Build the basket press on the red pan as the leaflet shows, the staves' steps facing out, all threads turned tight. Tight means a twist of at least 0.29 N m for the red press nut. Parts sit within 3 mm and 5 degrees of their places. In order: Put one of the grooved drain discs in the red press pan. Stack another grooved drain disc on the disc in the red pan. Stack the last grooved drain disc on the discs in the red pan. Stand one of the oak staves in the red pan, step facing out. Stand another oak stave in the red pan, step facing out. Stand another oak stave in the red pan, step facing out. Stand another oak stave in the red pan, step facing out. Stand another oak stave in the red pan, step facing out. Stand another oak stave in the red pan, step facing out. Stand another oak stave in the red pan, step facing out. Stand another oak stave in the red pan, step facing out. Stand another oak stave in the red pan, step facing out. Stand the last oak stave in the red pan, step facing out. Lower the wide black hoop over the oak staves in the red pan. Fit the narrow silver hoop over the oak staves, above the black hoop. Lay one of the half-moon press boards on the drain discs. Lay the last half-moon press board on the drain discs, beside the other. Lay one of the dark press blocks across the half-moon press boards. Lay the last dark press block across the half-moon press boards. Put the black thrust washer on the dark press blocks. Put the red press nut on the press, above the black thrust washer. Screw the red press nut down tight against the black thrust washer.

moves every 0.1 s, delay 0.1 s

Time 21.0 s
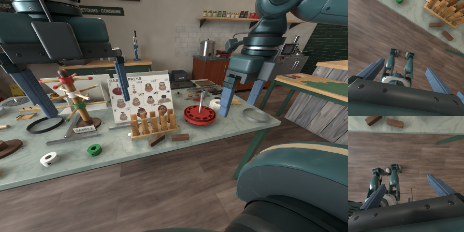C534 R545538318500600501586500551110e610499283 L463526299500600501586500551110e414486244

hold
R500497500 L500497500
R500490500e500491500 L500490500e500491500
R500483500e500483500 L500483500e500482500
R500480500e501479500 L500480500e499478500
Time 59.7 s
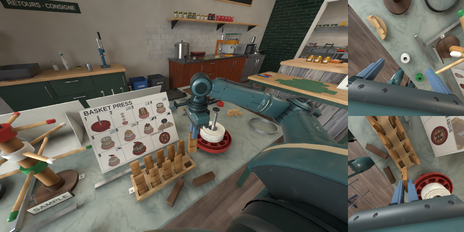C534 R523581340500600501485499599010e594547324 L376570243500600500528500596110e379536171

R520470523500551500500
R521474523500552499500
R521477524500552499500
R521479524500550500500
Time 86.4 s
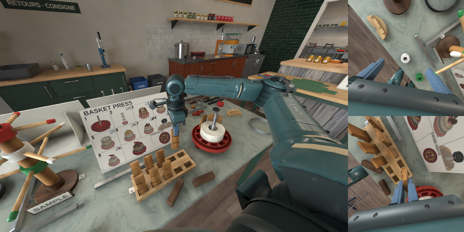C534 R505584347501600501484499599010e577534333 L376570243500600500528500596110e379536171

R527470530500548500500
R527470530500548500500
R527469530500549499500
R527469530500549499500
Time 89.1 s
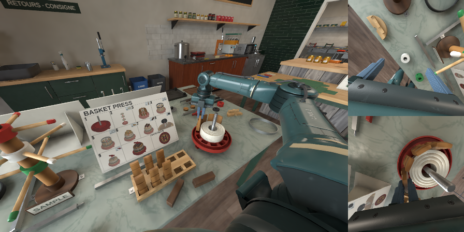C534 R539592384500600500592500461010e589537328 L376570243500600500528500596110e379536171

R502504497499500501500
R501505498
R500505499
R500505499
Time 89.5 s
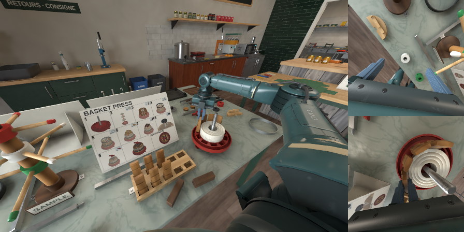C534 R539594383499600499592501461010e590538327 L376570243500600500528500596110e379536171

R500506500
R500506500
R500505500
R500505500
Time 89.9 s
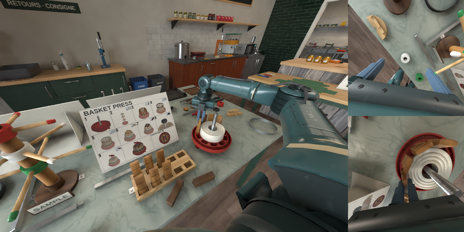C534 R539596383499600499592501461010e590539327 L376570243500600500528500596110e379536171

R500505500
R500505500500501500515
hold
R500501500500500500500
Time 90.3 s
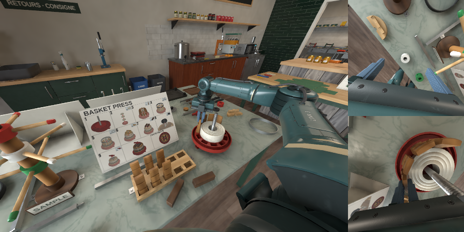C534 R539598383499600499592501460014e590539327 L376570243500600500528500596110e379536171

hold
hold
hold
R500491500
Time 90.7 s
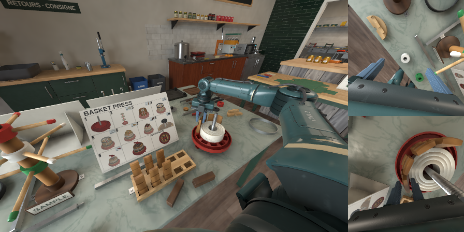C534 R539598383499600499592501460025e590539327 L376570243500600500528500596110e379536171

R499482499500499500500
R496476494500494500500
R491476488500486500500
R484482477500474500500e502491498
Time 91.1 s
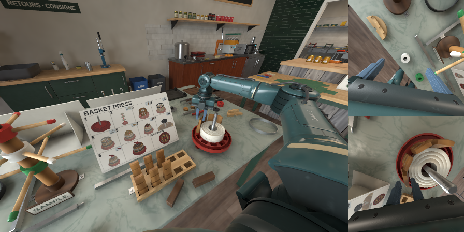C534 R539594383499600499592501462025e590538327 L376570243500600500528500596110e379536171

R477490467500463500504
R473496461500456500500
R471499458500453500500
R470502458499452500500
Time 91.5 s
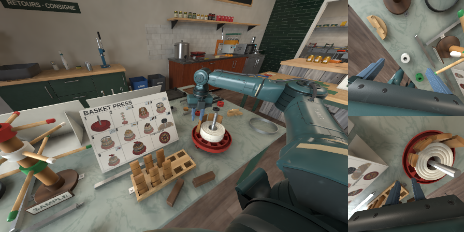C534 R530586370499600500599501512029e591535326 L376570243500600500528500596110e379536171

R470504458499452500500
R470505457500451500500e490497506
R471506458500452500500
R471506458499453500500
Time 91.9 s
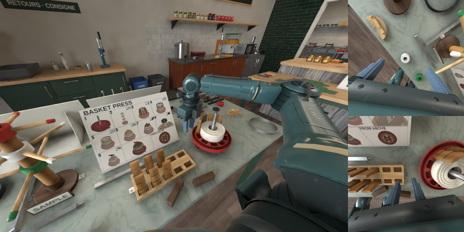C534 R517588352500600500567500575029e588535328 L376570243500600500528500596110e379536171

R470507458499452500500
R470509458500452501500
R471511458500453501500e472501512
R475514463499458500500e472501511
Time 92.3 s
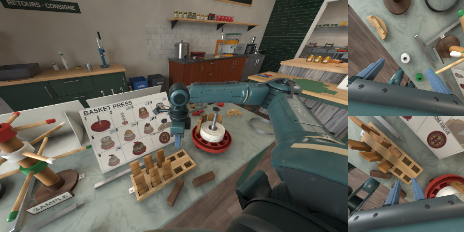C534 R504591334500600501502499600029e579536333 L376570243500600500528500596110e379536171

R478517469499464500500e472502509
R486521480500477501500e482508506 Le501500501
R493522490500489501500
R498521497
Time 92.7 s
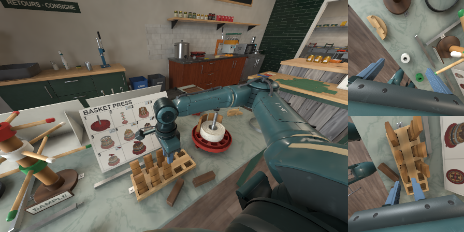C534 R496596321501600501454500589029e568536337 L376569243500600500528500596110e380535171

R500518499500499500470
R500511500
R500506500
hold
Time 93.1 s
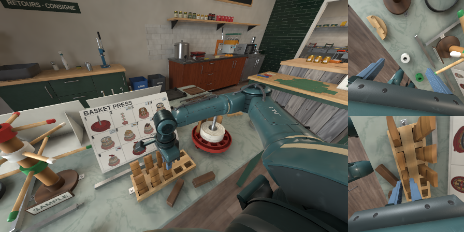C534 R495606320500600501449499586015e567541337 L376570243500600500528500596110e380535171

hold
hold
R500491500
R501480501500501500500
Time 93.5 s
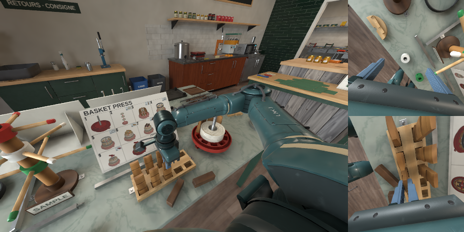C534 R495606320500600501449499586010e567541337 L376570243500600500528500596110e380535171

R502468503500503500500
R505462507500507500500
R514459518500518500500
R524460530500530500500e529482488
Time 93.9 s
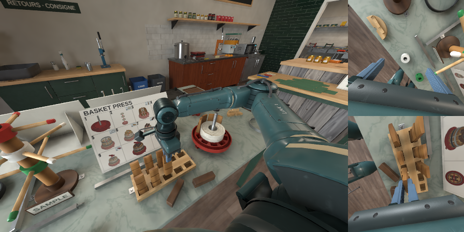C534 R496594321500600501453499588010e569536336 L376570243500600500528500596110e380535171

R530462538500538500500
R533463541500542499500
R534464542500543499500
R534464542500543499500
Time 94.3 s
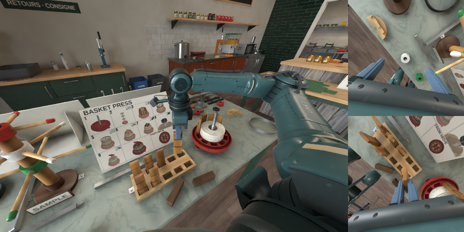C534 R508577336500600500504500600010e582530331 L376569243500600500528500596110e379535171

R534464543500543500500
R533464543500543500500
R533465542501542499500e505489495
R532467540501540499500e501488497
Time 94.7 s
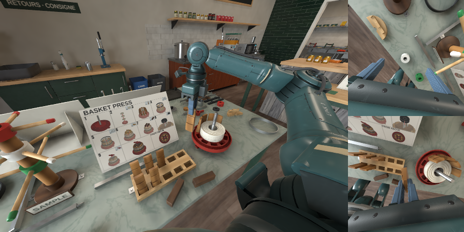C534 R521563352499600499556501583010e589528327 L376570243500600500528500596110e380535171

R528474535501535499500e499492499
R522488527500528499500e498495500
R515515520501520499500
R510541514501514499500
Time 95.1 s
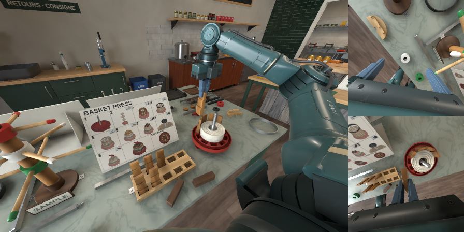C534 R533551367499600499591501541010e589525326 L376570243500600500528500596110e380535171

R507558508500508500500
R504562504500505501500
R502559501
R501554500
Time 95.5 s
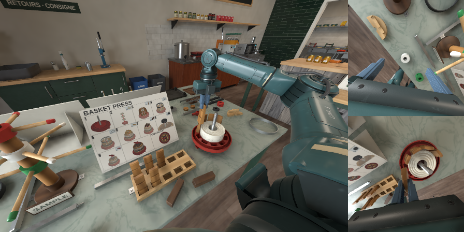C534 R538569372500600499597500523010e593532324 L376570243500600500528500596110e380535171

R500540500500500500500
R500525500e500502500
R499512499
hold
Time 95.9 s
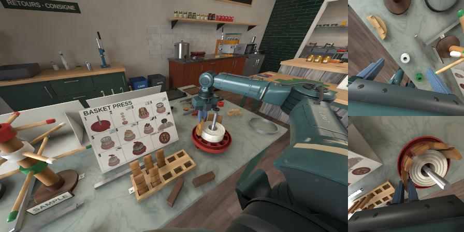C534 R538590373500600499598500521010e595536324 L376570243500600500528500596110e380535171

R500500500
hold
hold
hold
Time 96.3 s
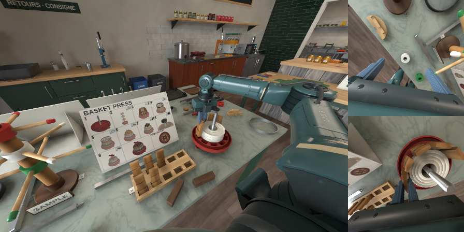C534 R538591373500600500598500522010e595536324 L376570243500600500528500596110e380535171

R501501499
R502503498
R502504498
R502505499
R502505499
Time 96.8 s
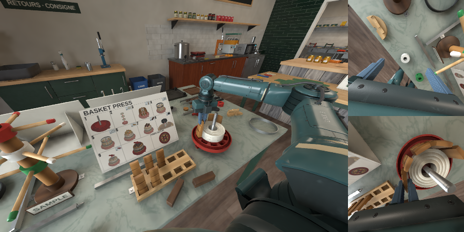C534 R538592372500600500598500522010e595537323 L376570243500600500528500596110e380535171

R501505499
R500505500
R500506500
R500506500
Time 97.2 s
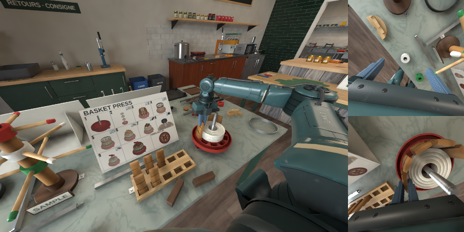C534 R539595372500600500598500522010e596537323 L376570243500600500528500596110e380535171

R500505500
R500505500
R500505500
R500504500500500500515
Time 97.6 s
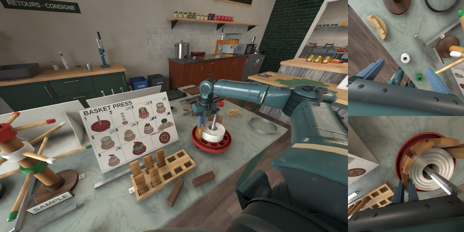C534 R539597372500600500598500522010e596538323 L376570243500600500528500596110e380535171

hold
hold
hold
hold
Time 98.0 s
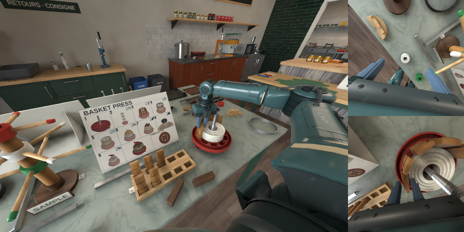C534 R539598372500600500598500522025e596538323 L376570243500600500528500596110e380535171

hold
R500491500
R499481499500499500500
R494475496500493500500
R486475490500485500500
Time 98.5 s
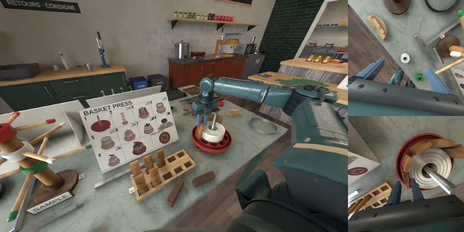C534 R538593371500600500597500523025e596537323 L376570243500600500528500596110e380535171

R473482481500473500500
R463491473500462500504
R456499467500454500500e481493512
R453503465500450500500
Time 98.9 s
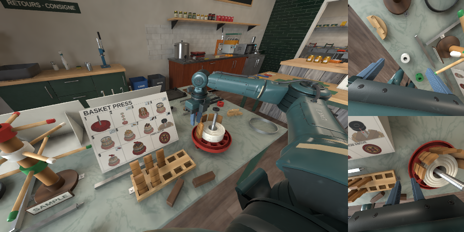C534 R528586364500600500583500556027e592535325 L376570243500600500528500596110e379535171

R452505465499450500500
R451508464499449500500
R452510465500450500500
R454512466500452501500e463500514
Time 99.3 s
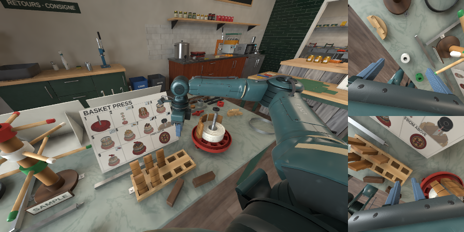C534 R505589347501600500514500599029e581534332 L376570243500600500528500596110e380535171

R458515469500456501500
R465518474500463500500
R477522482500475500500
R488525491499487501500
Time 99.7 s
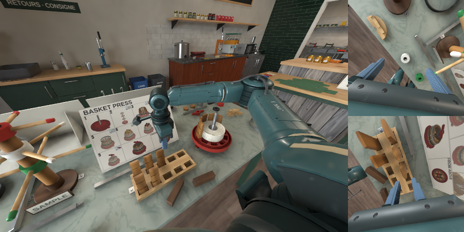C534 R489595335501600501455500589029e565535337 L376569243500600500528500596110e380535171

R495523497
R499519500500499500470
R500512500
R500505500
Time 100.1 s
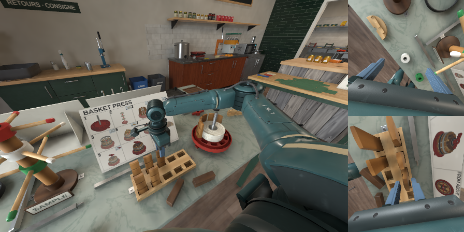C534 R487605334500600500449500586024e561539338 L376569243500600500528500596110e379535171

hold
hold
hold
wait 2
R500490500
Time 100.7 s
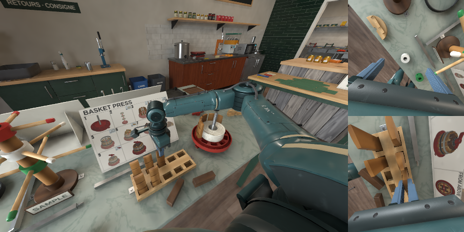C534 R487605334500600500449500586010e561540338 L376569243500600500528500596110e379535171

R501478500e503486499
R506466503500503500500
R512459506500508500500
R523453512500515500500
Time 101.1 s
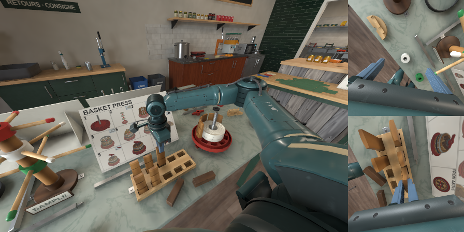C534 R487599334500600500449500586010e562535338 L376569243500600500528500596110e380535171

R534449517500521500500
R540449521500525500500
R542451522500527499500e535484485
R544453522500529499500
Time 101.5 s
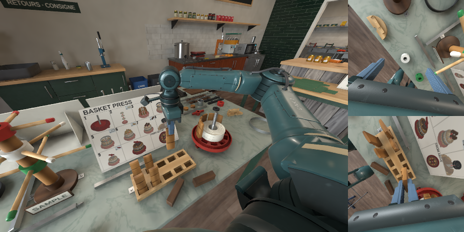C534 R500576341499600501476499597010e575529333 L376569243500600500528500596110e379535171

R545453523500529499500
R545454523500529500500
R545455524500529500500
R547467524500530499500
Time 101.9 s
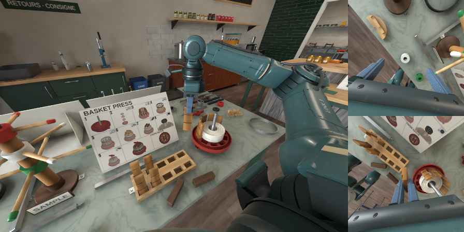C534 R517559349500600500512500599010e587525327 L376570243500600500528500596110e380535171

R546486524500529499500
R539517520500525500500
R530545515500519500500
R519562509500512499500e521520486
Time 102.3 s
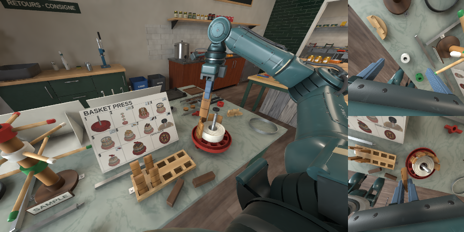C534 R538551359499600500556501583010e596527322 L376570243500600500528500596110e380535171

R511566505500507500500e516516488
R505564502
R503558501500502500500
R501544500
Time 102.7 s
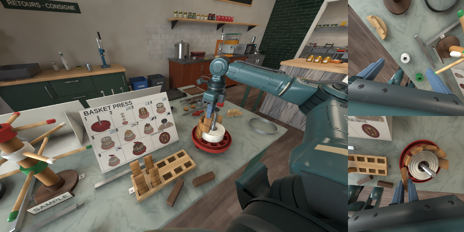C534 R544575362500600500566500575010e603535317 L376570243500600500528500596110e380535171

R500528500
R500513500
R500505500
hold
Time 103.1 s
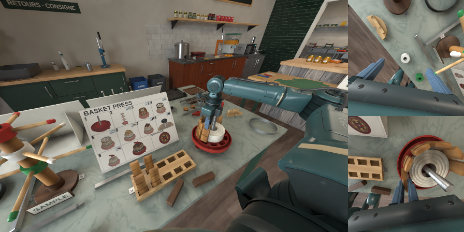C534 R544592362500600500567500575010e603538316 L376570243500600500528500596110e380535171

hold
hold
R501500500
R502502499
R502504499
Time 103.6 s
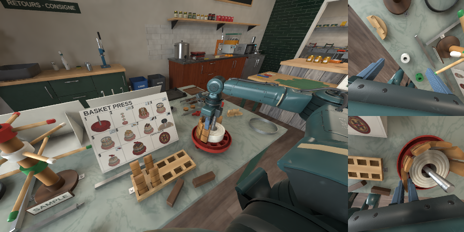C534 R544592362500600500567500575010e603538316 L376570243500600500528500596110e380535171

R502505499
R502505500
R501505500
R500505500
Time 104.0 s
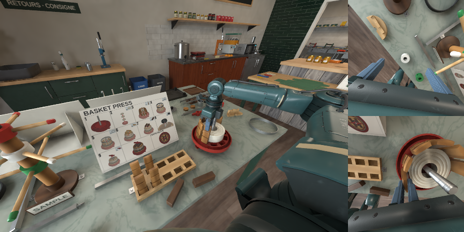C534 R545594362500600500566500575010e604539316 L376570243500600500528500596110e380535171

R500505500
R500505500
R500505500
R500505500
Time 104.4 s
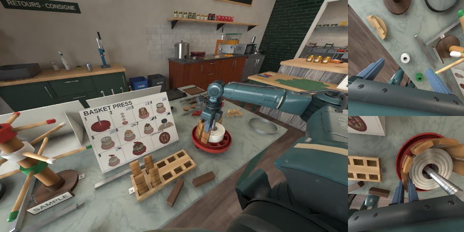C534 R545596362500600500566500575010e604539316 L376570243500600500528500596110e380535171

R500505500500499500500
R500504500500499500515
R500502500
hold
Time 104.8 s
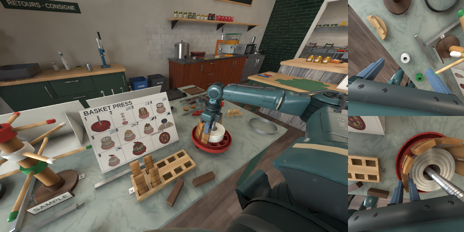C534 R545598362500600500566500575019e604539316 L376570243500600500528500596110e380535171

hold
hold
hold
R500490500
R499479499
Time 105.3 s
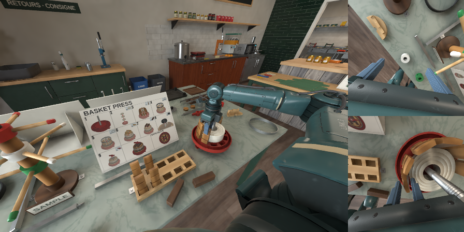C534 R545598362500600500566500575025e604539316 L376570243500600500528500596110e380535171

R491474493500495500500
R480476484500489500500
R465483473500480500500
R454492464500473500504e481490516
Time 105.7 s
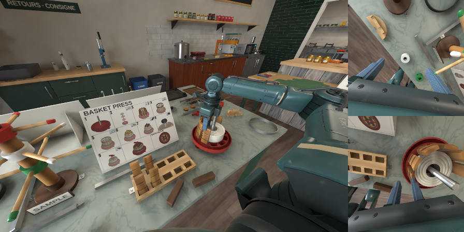C534 R541589359500600500560500580025e603538317 L376570243500600500528500596110e379535171

R448500458499469500500
R447503458500470500500
R447506458500469500500
R447507458500469500500e456491525
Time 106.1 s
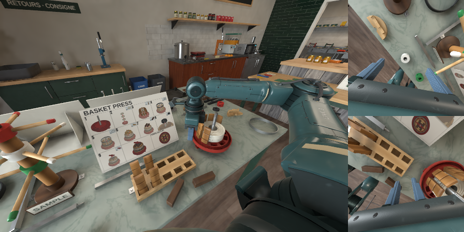C534 R517587340500600501516499599029e593534325 L376570243500600500528500596110e380535171

R446509458499469501500
R447510459499470501500
R450514461499471501500
R456518465500474501500
